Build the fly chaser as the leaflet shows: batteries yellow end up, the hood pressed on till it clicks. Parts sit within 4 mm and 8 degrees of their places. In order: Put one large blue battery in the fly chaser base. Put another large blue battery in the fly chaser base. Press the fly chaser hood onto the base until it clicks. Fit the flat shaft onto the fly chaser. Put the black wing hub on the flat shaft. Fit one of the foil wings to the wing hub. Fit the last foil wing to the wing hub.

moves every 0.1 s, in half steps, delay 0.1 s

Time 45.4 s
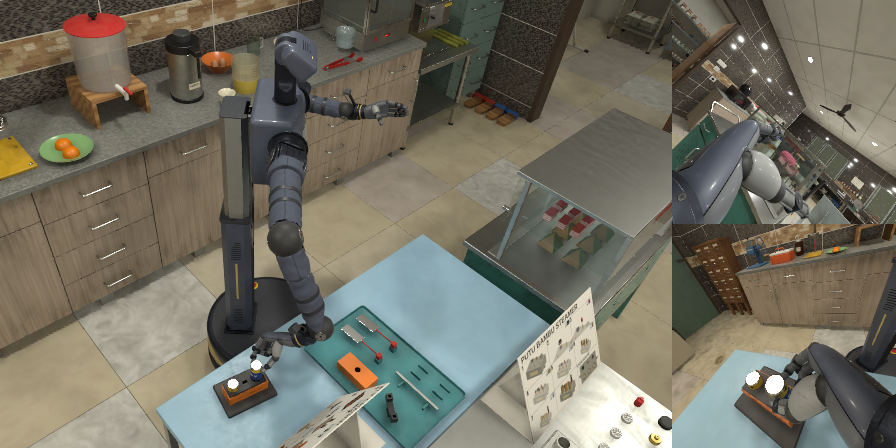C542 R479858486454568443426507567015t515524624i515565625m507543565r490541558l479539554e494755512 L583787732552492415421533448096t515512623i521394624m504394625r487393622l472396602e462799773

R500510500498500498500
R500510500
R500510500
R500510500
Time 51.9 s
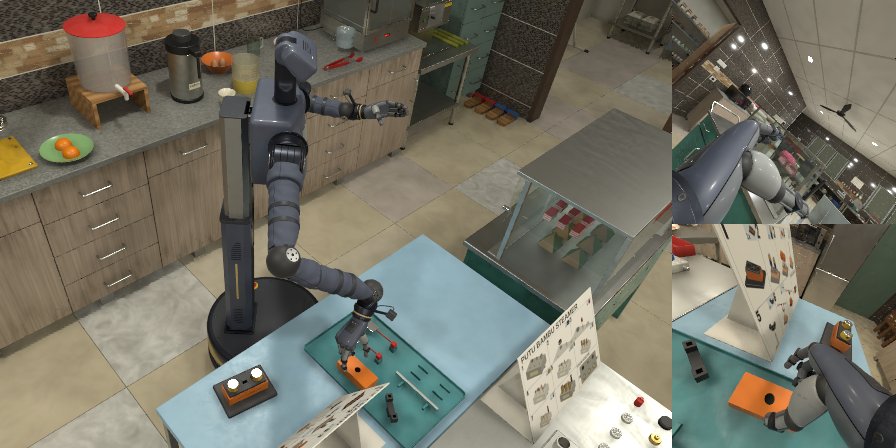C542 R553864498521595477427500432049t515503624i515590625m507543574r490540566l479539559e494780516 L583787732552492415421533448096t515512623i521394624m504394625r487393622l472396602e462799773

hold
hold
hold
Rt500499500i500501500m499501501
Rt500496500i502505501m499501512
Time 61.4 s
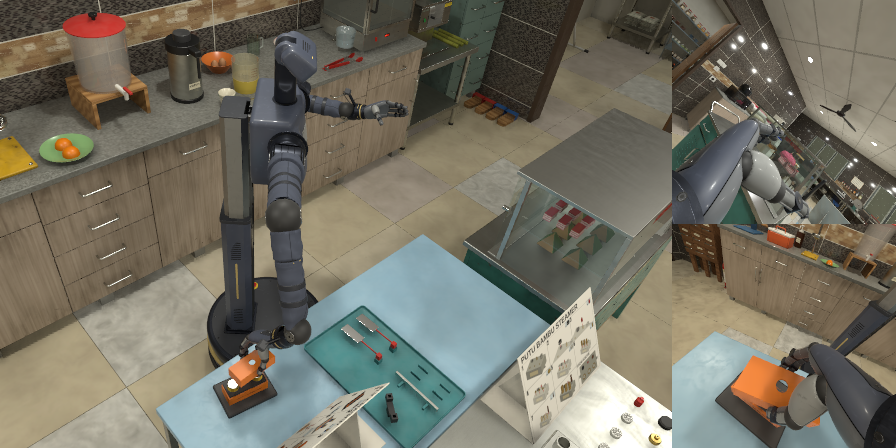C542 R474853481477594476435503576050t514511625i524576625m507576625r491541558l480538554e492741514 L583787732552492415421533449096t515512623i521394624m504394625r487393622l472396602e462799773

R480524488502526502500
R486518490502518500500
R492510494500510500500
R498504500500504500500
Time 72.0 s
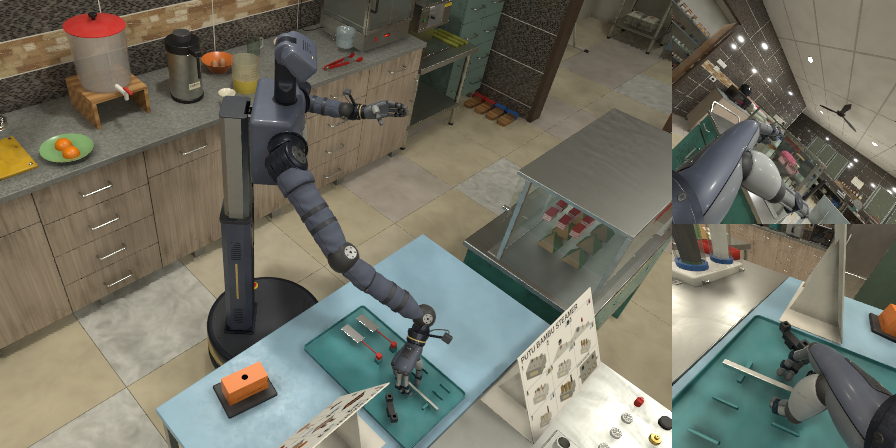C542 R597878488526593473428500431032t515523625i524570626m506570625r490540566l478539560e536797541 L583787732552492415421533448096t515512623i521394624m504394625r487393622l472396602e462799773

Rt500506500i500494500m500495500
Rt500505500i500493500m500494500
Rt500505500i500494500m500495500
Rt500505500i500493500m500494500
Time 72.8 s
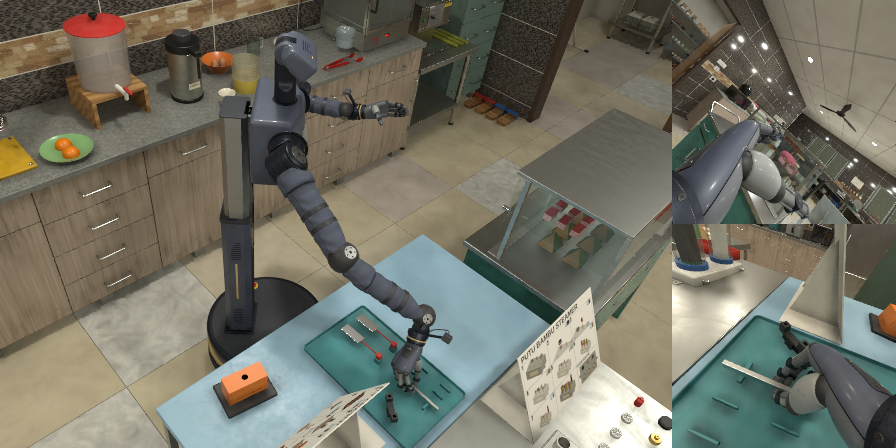C542 R597878488526593473428500431006t515535625i524555627m506557626r490540566l478539560e536797541 L583787732552492415421533448096t515512623i521394624m504394625r487393622l472396602e462799773

Rt500507498i499493498m500498499
Rt501517495i497489497m500495497r500500498l501500498
Rt503527490i496486495m499491494r500500497
Rt503528488i495485494m499489494r500500497l501500497
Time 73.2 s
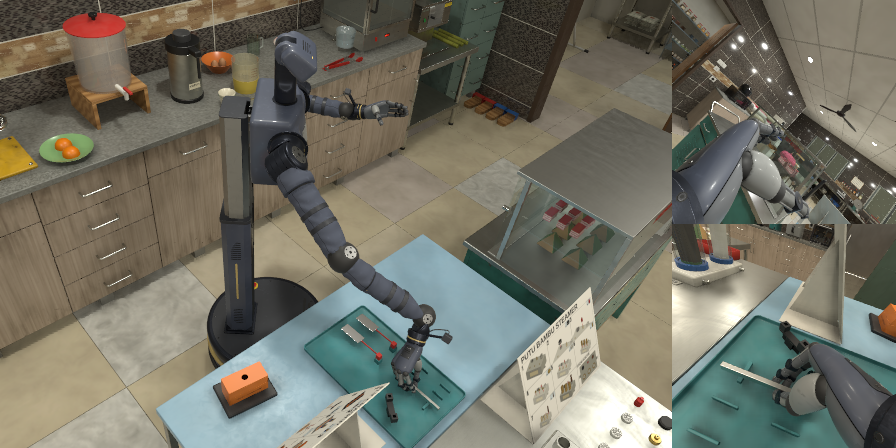C542 R597878488526593473428500431003t515536625i524553626m506555626r490540565l479539559e536797541 L583787732552492415421533448096t515512623i521394624m504394625r487393622l472396602e462799773

Rt504528488i496484493m499488493r500500497
Rr500500497l501500497
Rr500500497
Ri493487495m499487493r500500497l500500498
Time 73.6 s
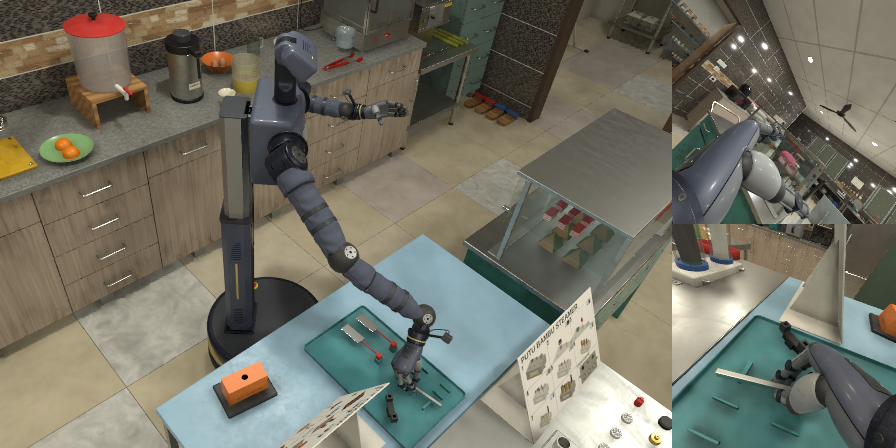C542 R597878488526593473428500431002t514536625i528550626m506555625r490540561l479539555e536797541 L583787732552492415421533448096t515512623i521394624m504394625r487393622l472396602e462799773

Rr500501497l500500498
Rl501499500
Rt506527488
Ri496489495
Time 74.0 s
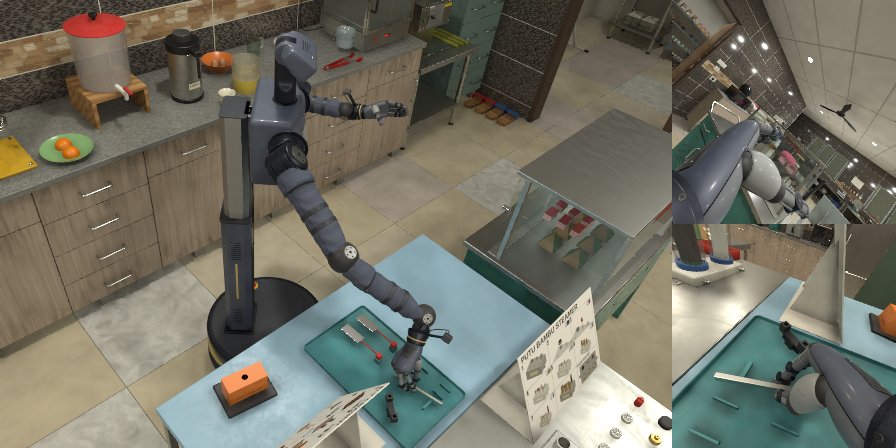C542 R597878488526593473428500431002t513536625i524551626m508555625r490540558l479539554e536797541 L583787732552492415421533448096t515512623i521394624m504394625r487393622l472396602e462799773

hold
hold
Ri498489496
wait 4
R500492500
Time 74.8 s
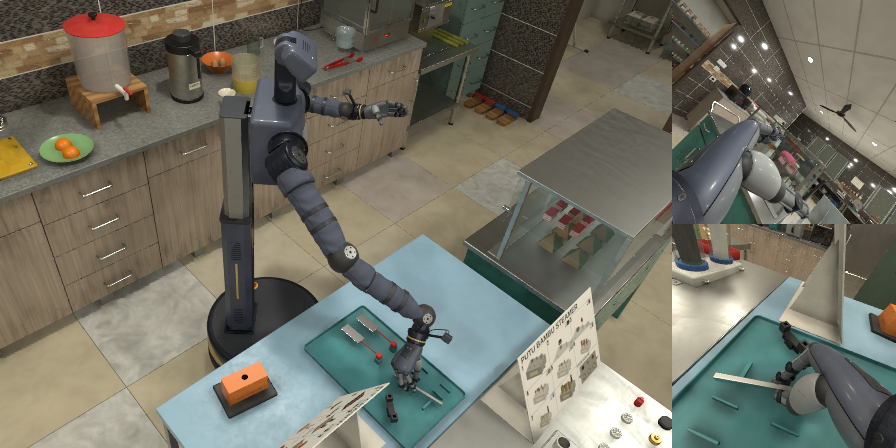C542 R597878488526593473428500431002t513536624i526551626m508555625r490541558l480538554e536797541 L583787732552492415421533448096t515512623i521394624m504394625r487393622l472396602e462799773

R500480500
R500466498
R500456498
R498448500
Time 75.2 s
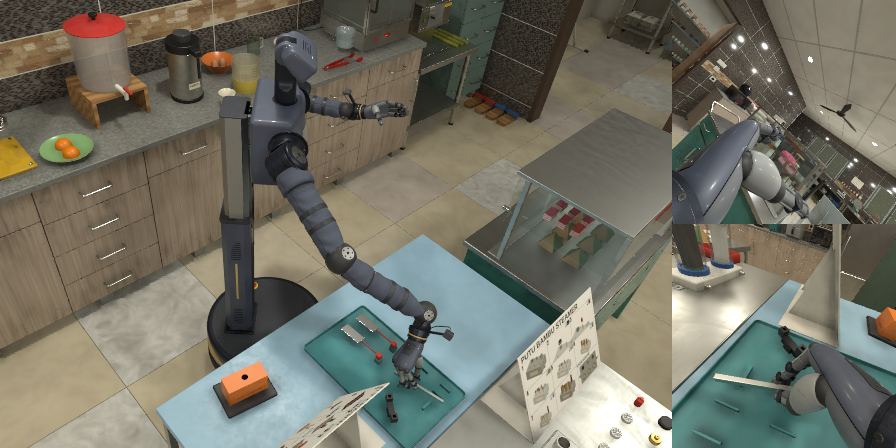C542 R597873488526593473428500431002t513536624i526551626m508555625r490541558l480538554e534795538 L583787732552492415421533448096t515512623i521394624m504394625r487393622l472396602e462799773

R498446500
R500452500
R500462500
R500480500
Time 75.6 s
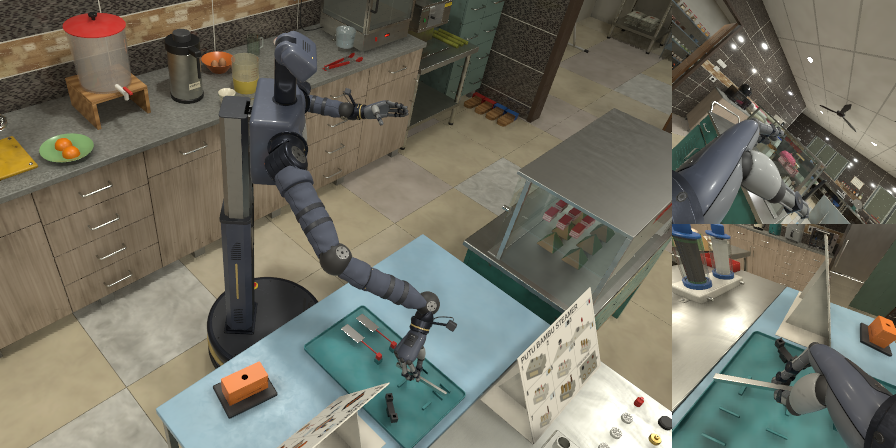C542 R597862488526593473428500431002t513536624i526551626m508555625r490541558l480538554e530790532 L583787732552492415421533448096t515512623i521394624m504394625r487393622l472396602e462799773

R500494500
hold
R500500500
R498498500
R484494502500496502500
R466490502500494504500
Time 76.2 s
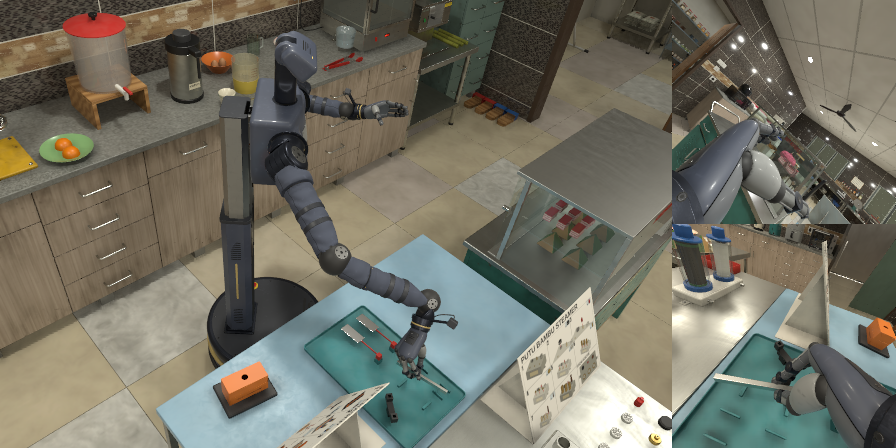C542 R597861488526593473428500431002t513536624i526551626m508555625r490541558l480538554e529789531 L583787732552492415421533448096t515512623i521394624m504394625r487393622l472396602e462799773

R444484502502490510500
R428476501504486514500
R412470501504482518500
R402468501506480522500
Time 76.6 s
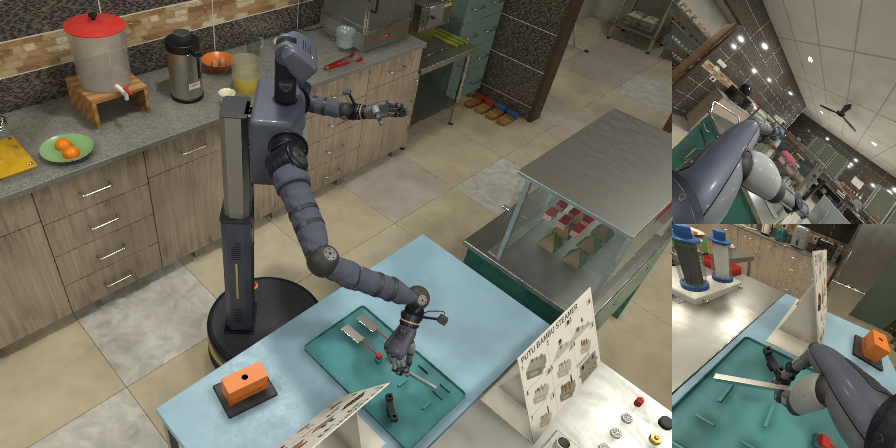C542 R586857489522595476433496426002t513536624i526551626m508555625r490541558l480538554e519784523 L583787732552492415421533448096t515512623i521394624m504394625r487393622l472396602e462799773

R398466501506480526500
R396464499506480528500
R398466497506480530500
R400468497506480532500
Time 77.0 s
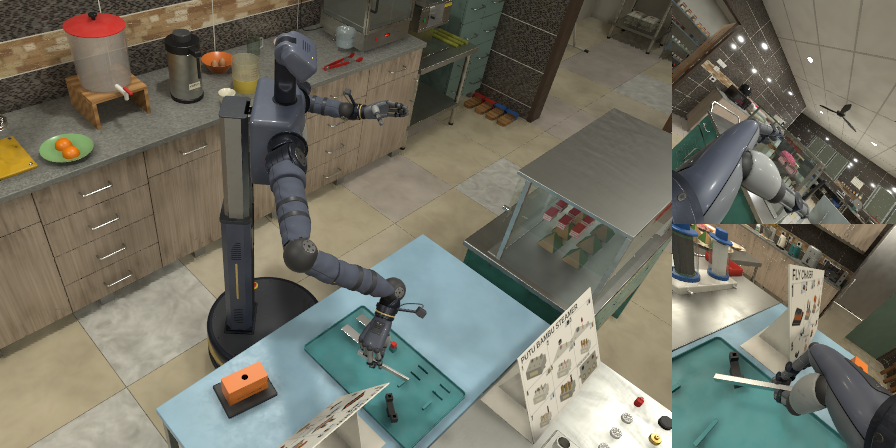C542 R564850489508598481447488416002t513536624i526551626m508555625r490541558l480538554e503770515 L583787732552492415421533448096t515512623i521394624m504394625r487393622l472396602e462799773

R402470497504480534500
R404472495504480536500
R410472495504480536500
R414474495502482534500
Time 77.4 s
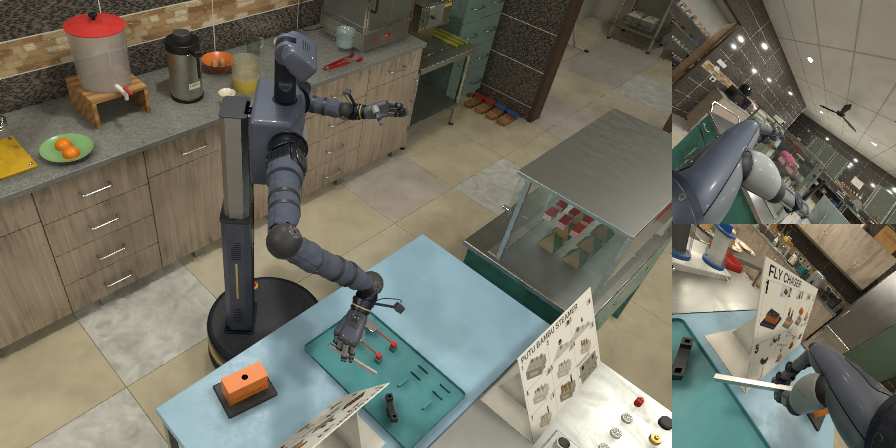C542 R542844488486598483464479409002t513536624i526551626m508555625r490541558l480538554e493755512 L583787732552492415421533448096t515512623i521394624m504394625r487393622l472396602e462799773

R416478495502482534500
R418480495502482536500
R420480495500482536500e482468506
R422482493498482534500e484472506
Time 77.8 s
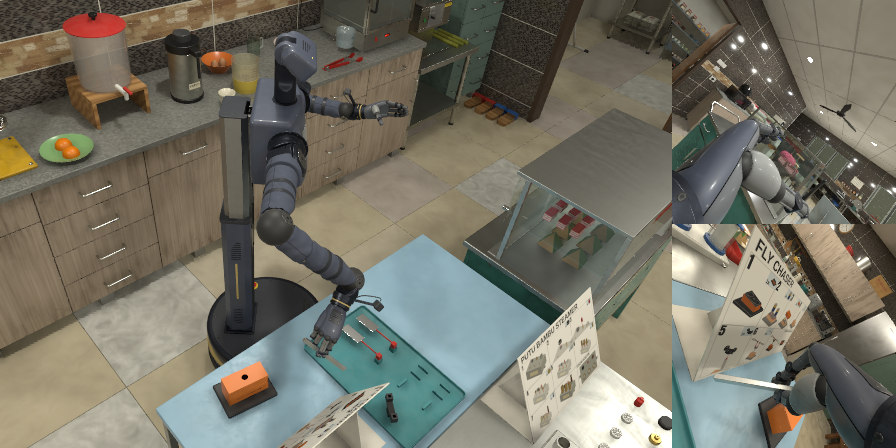C542 R522839487464591481484474405002t513536624i526551626m508555625r490541558l480538554e487745513 L583787732552492415421533448096t515512623i521394624m504394625r487393622l472396602e462799773

R424484493498482534500e490472506
R424486493500484536500e492474504
R426490493498484534500
R428492493496482534500
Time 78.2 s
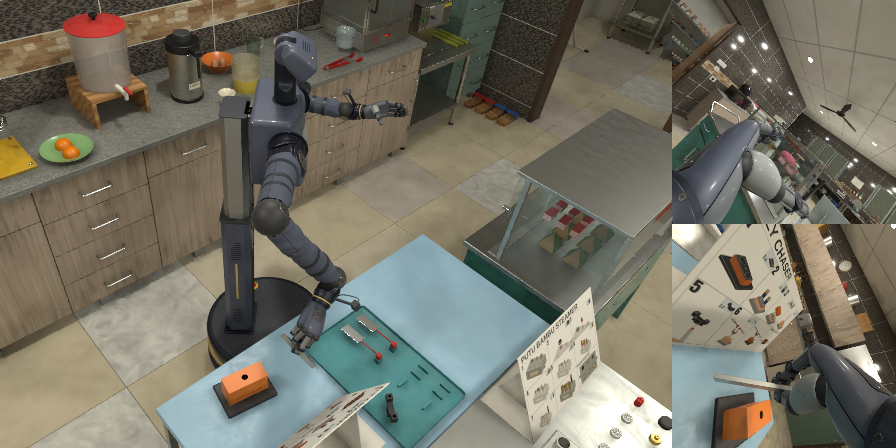C542 R505835485444579474504471404002t513536624i526551626m508555625r490541558l480538554e484738514 L583787732552492415421533448096t515512623i521394624m504394625r487393622l472396602e462799773

R428496491496482534500
R430498489496482534500
R430502489496480534500
R432508489494480532500
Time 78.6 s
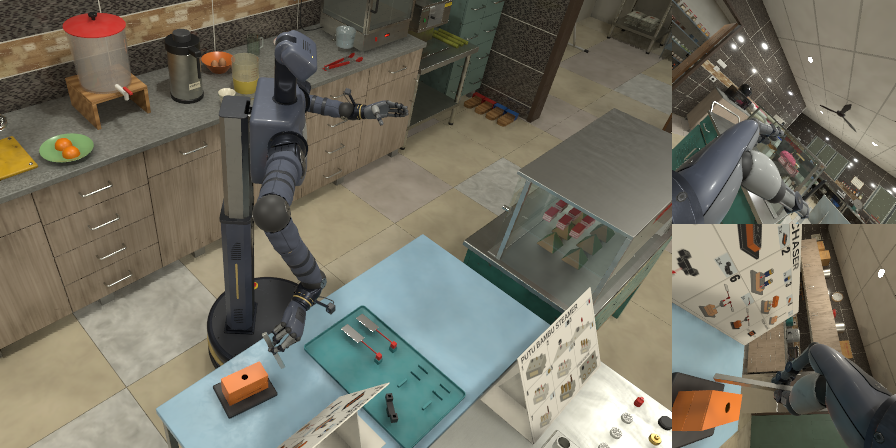C542 R489833483431562463524472407002t513536624i526551626m508555625r490541558l480538554e485736514 L583787732552492415421533448096t515512623i521394624m504394625r487393622l472396602e462799773

R438512487494482530500
R448516488496484526500
R462514488496488520500
R474512492496492514500
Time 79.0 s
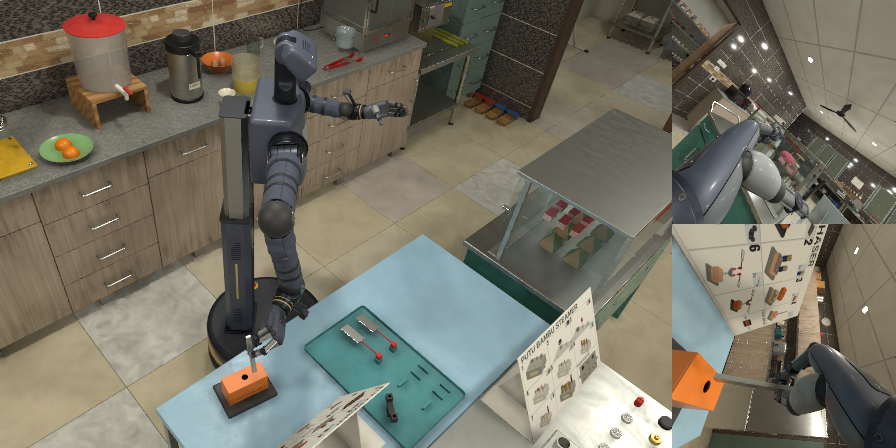C542 R474835480425542450544476414002t513536624i526551626m508555625r490541558l480538554e489742513 L583787732552492415421533448096t515512623i521394624m504394625r487393622l472396602e462799773

R486508496
R496504500500498502500
hold
hold
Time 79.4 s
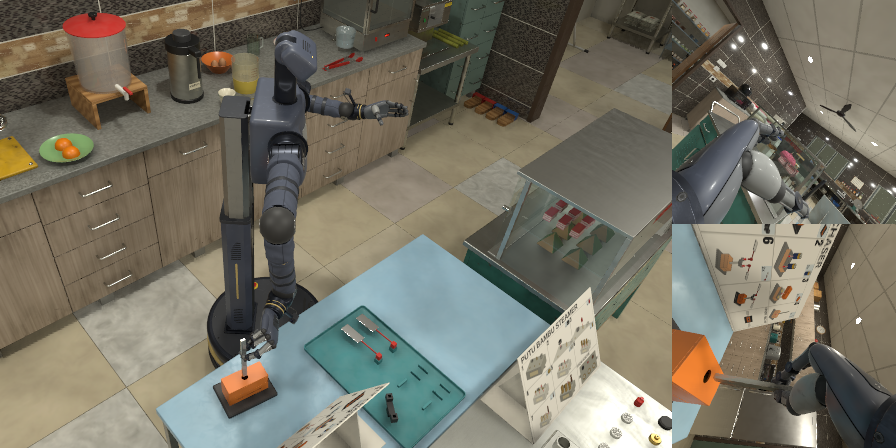C542 R472836478424538447548477415002t513536624i526551626m508555625r490541558l480538554e489744513 L583787732552492415421533448096t515512623i521394624m504394625r487393622l472396602e462799773

hold
R500504500
R502508502
R502510502500498502500
R502510502
